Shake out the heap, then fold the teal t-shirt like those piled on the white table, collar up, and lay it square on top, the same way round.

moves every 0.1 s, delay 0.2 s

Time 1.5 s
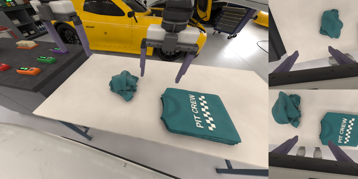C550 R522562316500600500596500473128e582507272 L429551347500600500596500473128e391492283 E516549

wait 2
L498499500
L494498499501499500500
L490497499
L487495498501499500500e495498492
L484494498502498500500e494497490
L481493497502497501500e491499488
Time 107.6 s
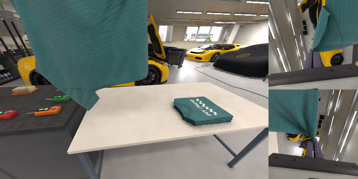C529 R512436344494509599499400509004e568475244 L381429360486510598501599490003e395492265 E507529

R519507481495499499500 L520504478495500499500
R518508481494499499500 L519504478495501499500
R518509481494499500500 L518506479495501499500
R517510482494498500500e520506497 L518507480495501499500
R517511482495498499500e520506498 L517507481495500500500
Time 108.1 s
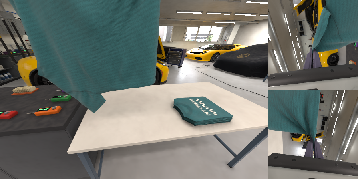C529 R522439334492518598498402518004e579475240 L391431348486519597502598482003e394491263 E507529

R516512483495499499500 L516507482495500500500
R515511483494499500500 L516508482495500499500
R514512484494499500500 L514509482495501499500
R513513485494498499500 L513509483495501499500
R512514486495498499500 L512510484494500499500
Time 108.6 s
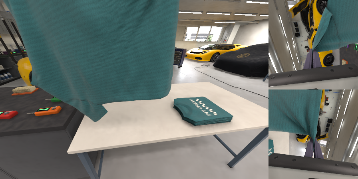C529 R530445324489527595496404527004e589479237 L400435338487527595503596473003e394490261 E507529

R511514486495499499500e513509503 L512511485494500499500
R511514487495499499500 L512511486495501500500
R509515488494499500500 L510511487495501500500
R508515488494498500500 L508512487495500499500
R507515488495498499500 L508512487495500499500
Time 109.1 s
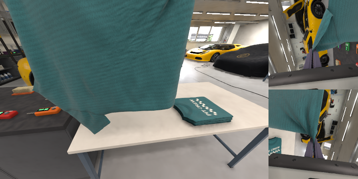C529 R536453317487536592494407535004e596482237 L407441330488536593504593464003e394489260 E507529

R507516489495499499500 L507512489495500499500
R505517489494499499500 L505513490495501499500e497499495
R503516490494498500500 L504513490495501499500e494499491
R503516491495498500500 L503513490495500499500e493499488
R502516491496499499500 L502514491495500499500e493500489
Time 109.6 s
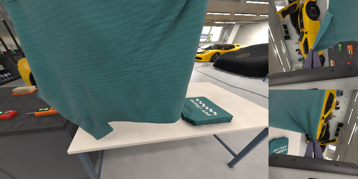C529 R540462311485545588492411544004e601485236 L411448324489544589505590456003e393489258 E507529

R501517492496499499500 L502514492496501500500e492502491
R500518493 L500515493e488506493
R500519494 L500518494e486510496
R501520495 L500520494e485513498
R500521495 L499522495e485514498
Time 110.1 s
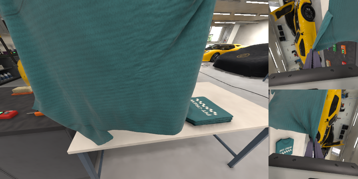C529 R540471306483550585490413549004e606489235 L412456319490549586505587451003e387491254 E507529

R499520496 L499521496499500499500
R499519497 L499519497
R500515498 L499515498
R500510498 L499510499
L499505499
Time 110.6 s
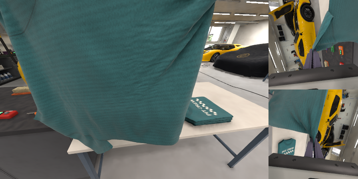C529 R540482304484550585490413549004e611493234 L411467317490550586506587451003e380499253 E507529

hold
R500500500
hold
hold
hold
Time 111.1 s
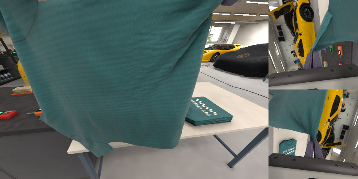C529 R540484304483550585490414549004e611494234 L411469317490550586506587450003e379499253 E507529

hold
hold
hold
hold
hold
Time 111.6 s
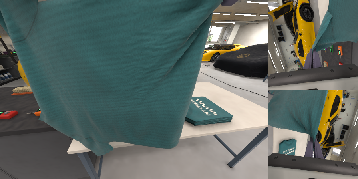C529 R540484304483550585490414549004e611494234 L411469317490550586506587450003e379499253 E507529

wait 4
R500501504 L501501504
R501502509e501501500 L501502509
R501504515 L502503515
R502505519 L502504520
R502507523 L502507523
R503509525 L502509524
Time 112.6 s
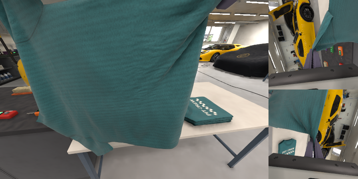C529 R540485309483550585490414549004e611494236 L412470321490550586506587450003e380500255 E507529

R502511524500500501500 L502510523
R502511522 L503511523
R503512522 L503512522
R503514522e502506505 L502513521
R502515521 L501515521
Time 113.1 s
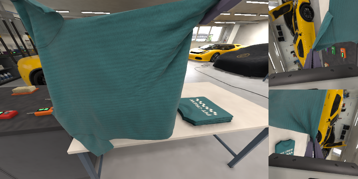C529 R542490321483550585491414549004e611498241 L413475334490550586506587450003e380503260 E507529

R502516520 L501516521
R502517520 L502517520
R502519519 L502518519
R502520518 L502520519e496508502
R502520518 L502521519
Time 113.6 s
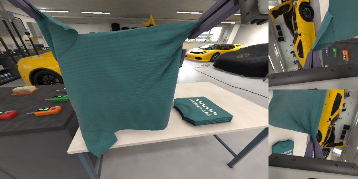C529 R543499333483550585491414549004e612502245 L414484345490550586506587450003e379508263 E507529

R502522518 L502522517
R502524517 L501523516
R501522514 L501523515
R501520512e503507502 L501521513
R501516509 L501516509
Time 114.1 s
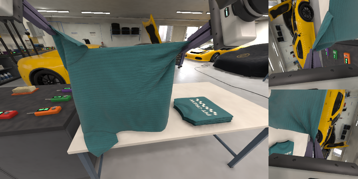C529 R544511343483550585491414549004e614508249 L415496355490550586506587450003e377513264 E507529

R501511505 L500510505
R501505502 L500505502
hold
L500500500
hold
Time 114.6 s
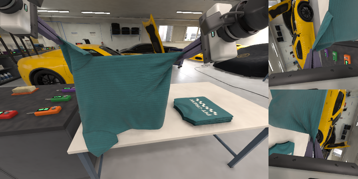C529 R544517346483550585491413549004e614509249 L415502359490550586506587450003e376516265 E507529

hold
hold
R500500500
hold
hold
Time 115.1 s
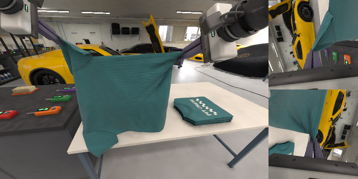C529 R544517346483550585491414549004e614509250 L415502359491550586506587450003e376516265 E507529

hold
hold
hold
hold
hold
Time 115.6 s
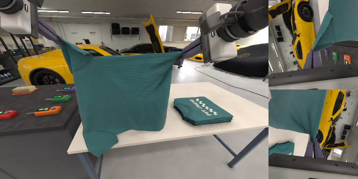C529 R544517346483550585491413549004e614509250 L415502359491550586506587450003e376516265 E507529

hold
hold
hold
hold
hold
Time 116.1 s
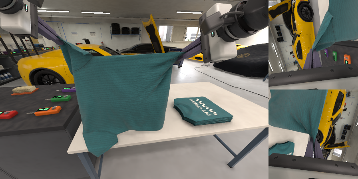C529 R544517346483550585491414549004e614509250 L415502359491550586506587450003e376516265 E507529

hold
hold
hold
hold
hold
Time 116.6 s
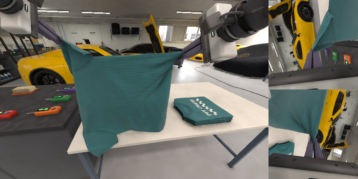C529 R544517346483550585491413549004e614509250 L415502359491550586506587450003e376516265 E507529

hold
hold
hold
hold
hold
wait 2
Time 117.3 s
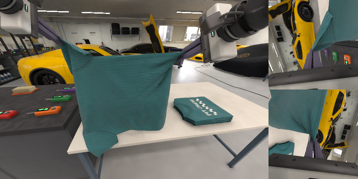C529 R544517346483550585491413549004e614509250 L415502359491550586506587450003e376516265 E507529

hold
hold
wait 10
R504499501 L504499501
R508498503 L508499503
R514498506 L513498506500500501500
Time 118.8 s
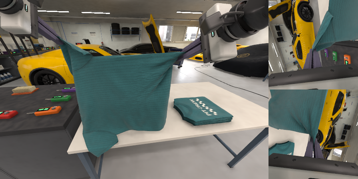C529 R544517346483550585491413549004e614509249 L415502359491550586506587450003e376516265 E507529

R517498508 L517498508
R519498509 L518498510
R518499510 L517498511
R514499512 L514499512
R510499513 L510500512e508494506
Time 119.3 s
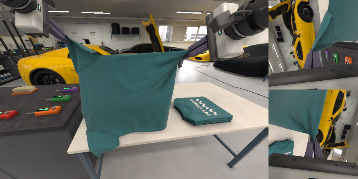C529 R552516350483550585491414549004e617512248 L423501363490550586505587450003e382512270 E507529

R505501512501500499500 L505501512e505496503
R501504512 L501502512
R498508514500500500500 L498507514
R497511515 L497512515
R497514515 L497515516
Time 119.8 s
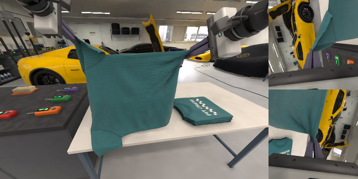C529 R556517357483550585490413549004e615513251 L427502370490550586505587450003e385511273 E507529

R497515515e496502507 L496515515
R497514514 L497514514
R497513514 L497513514
R498513514 L497513514
R498513514 L497513514
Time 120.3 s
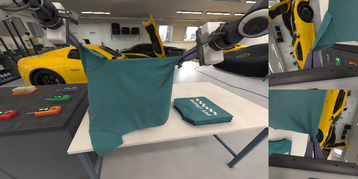C529 R554525365483550585490413549004e613515256 L425510378490550586505587450003e385515276 E507529

R497513513 L497513513
R497513513 L497513513
R497514513 L497514513
R498513513 L497514514
R497514513 L498513513
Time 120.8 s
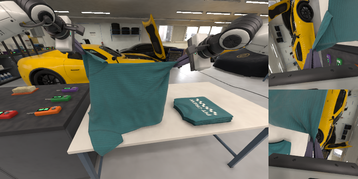C529 R553532373483550585490413549004e610518260 L424517386490550586505587450003e386518278 E507529

R497514513 L497514513
R498514513 L497514513
R498514512 L497514512
R497513511e495503506 L498512511
R498511510e495502505 L498511510
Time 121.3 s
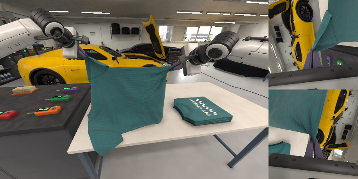C529 R551540380483550585490413549004e607521265 L422525393490550586505587450003e387521280 E507529

R498508507e496502504 L498509508
R499506505 L498506505
R500503502 L499503502
R500501500
hold
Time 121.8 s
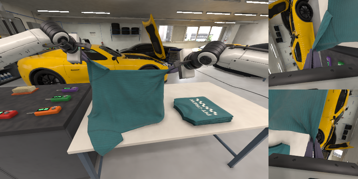C529 R550545385483550585490413549004e605522267 L421530397490550586505587450003e387523282 E507529

hold
hold
hold
hold
hold
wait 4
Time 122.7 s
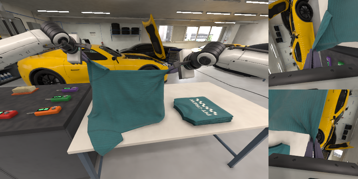C529 R550545385483550585490413549004e605522267 L421530397490550586505587450003e387523282 E507529

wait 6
R500497499 L501500499
R501493497
R502487494 L502499498
R503483492 L503500497e499496498
R505481491 L505500496
R506480490 L506501495
R507481490 L508501495
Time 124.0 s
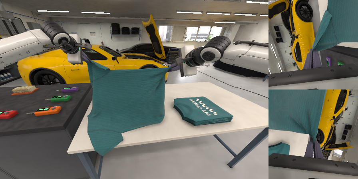C529 R551539382483550585490413549004e607520265 L422530396490550586505587451003e387522281 E507529

R507481489 L508501495
R508482489 L510501495500500499500
R508483488 L510501494
R509485488 L510501494
R510486488 L511502494
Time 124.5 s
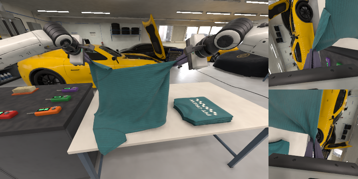C529 R555529376483550585490413549004e610517260 L427531393491550586506587451003e387522281 E507529

R510487488 L512502494
R511488488 L513504494
R512488487e508496487 L515505494
R514489487 L517505493
R515490486 L518506492
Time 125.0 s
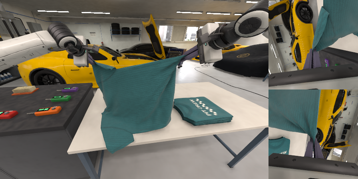C529 R561522369483550585490413549004e614515255 L434532390491550586506587451003e389522282 E507529

R516491486 L519507492
R515492487 L518507493
R513493488 L517506494e506496503
R510495491 L512505495
R508497494 L509503496
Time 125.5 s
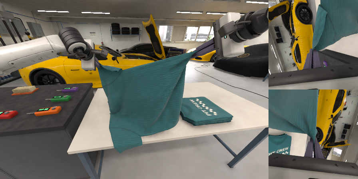C529 R569517362483550585490413549004e618516248 L443536386491550586506587451003e392521285 E507529

R504499497
L501501500
hold
hold
hold
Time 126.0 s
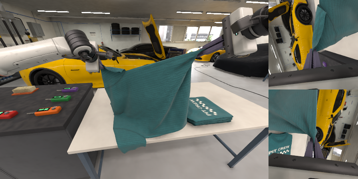C529 R571516360483550585490413549004e619517247 L447537385491550586506587450003e393521285 E507529

hold
hold
hold
hold
hold
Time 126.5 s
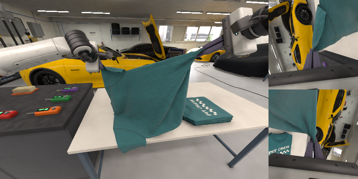C529 R571516360483550585490413549004e619517247 L447537385491550586506587450003e393521285 E507529

hold
R499499499 L499496498
R499498498 L497492496
R497497497499500500500 L495486493
R496497496 L494481490
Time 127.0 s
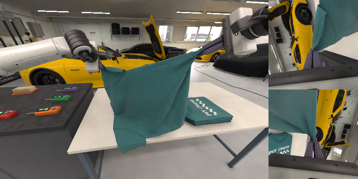C529 R571516360483550585490413549004e619516247 L446536384491550586506587450003e392520285 E507529

R495496495499500500500 L493477488501500500500
R495495494498500500500 L493476487
R495495494 L492475487501500501500
R496495493499500500500 L492476487501500501500
R496494493499500500500 L493476486
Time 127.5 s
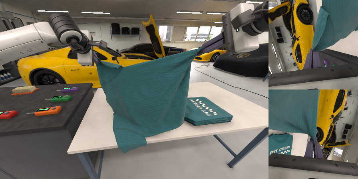C529 R569514357483552584490414551004e618514247 L443525378491549587506587451003e389517281 E507529

R496493492498500500500 L494476485501500500500e496490491
R495494492 L494476485e496489490
R495494492499500499500 L493476485501500500500
R496493491499500499500 L494476485
R496493491498499500500 L495477485501499500500
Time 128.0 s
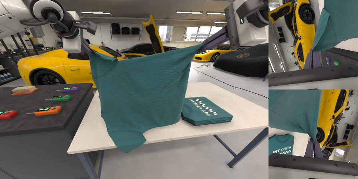C529 R566510353484554583490416553004e618512247 L439512371491547588505588453003e387512276 E507529

R496493490 L495477485
R497493490498500500500e498492496 L495477484501500501500
R497492490 L495478483
R497492490 L495478483501500500500
R497492490499500500500 L496478484
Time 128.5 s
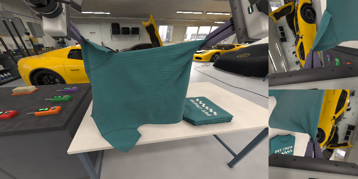C529 R564507348484556581489417555004e617509245 L436499362490545589504589455003e386508273 E507529

R497492489498500500500 L496478484501499500500
R497491489 L497478483
R497491489 L497479482
R497490488 L498479482
R498490487 L498479482e502489491
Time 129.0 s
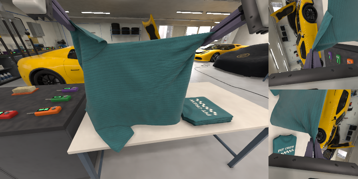C529 R563502343484557580489418556004e616507244 L434487353490544589505590456003e387504270 E507529

R498490487 L497479481
R498489486 L497479480
R498488485 L498480480
R498488485 L498480480
R498488484 L498480480
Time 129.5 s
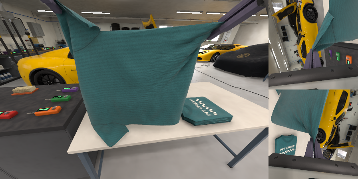C529 R561496335484557580489418556004e616504241 L433476342490544589505590456003e389498265 E507529

R498488483e499493491 L498480479
R498488483 L498481479
R499487483 L499481478
R499487482 L500481478
R499486482 L499482479
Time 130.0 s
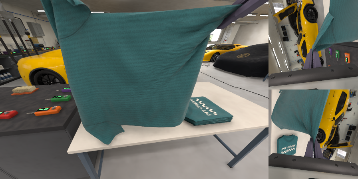C529 R560489326484557580489418556004e615501238 L432465331490544589505590456003e392492261 E507529

R499487483 L499483480
R499489485 L500485482
R500491488 L500489486
R500494492 L500493491
L500496496
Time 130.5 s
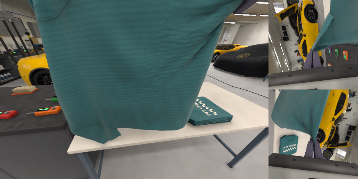C529 R560483317484557580489418556004e614498235 L432456320490544589505590456003e395487257 E507529

R500499499
R500500500
hold
hold
hold
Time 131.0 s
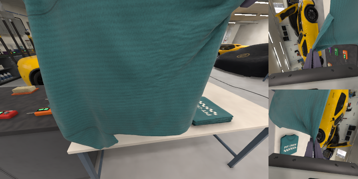C529 R560481316484557580489418556004e614498235 L432454318490544589505590456003e395486257 E507529

hold
hold
hold
hold
hold
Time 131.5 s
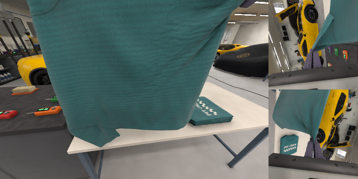C529 R560482316484557580489418556004e614498235 L432455319490544589505590456003e395486257 E507529

hold
hold
hold
hold
hold
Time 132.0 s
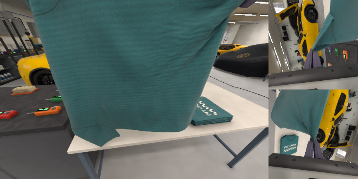C529 R560482316484557580489418556004e614498235 L432455319490544589505590456003e395486257 E507529

hold
hold
hold
hold
hold
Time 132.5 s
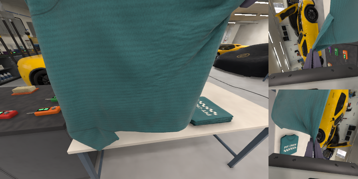C529 R560482316484557580489418556004e614498235 L432455319490544589505590456003e395486257 E507529

hold
L500500499500501500500
hold
R500501498 L499501498
R500504494 L500504495
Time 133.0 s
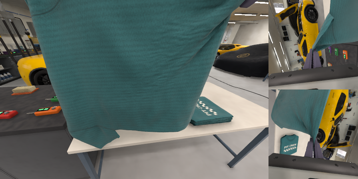C529 R560482316484557580489418556004e614498235 L432455318490544589504590456003e395486256 E507529

R500509491 L500508491499500500500e493502495
R500513488500500499500 L500512488498500499500e491502492
R500515490 L500515490498500499500e490504494
R500516497 L500517496
R500517506 L500517505
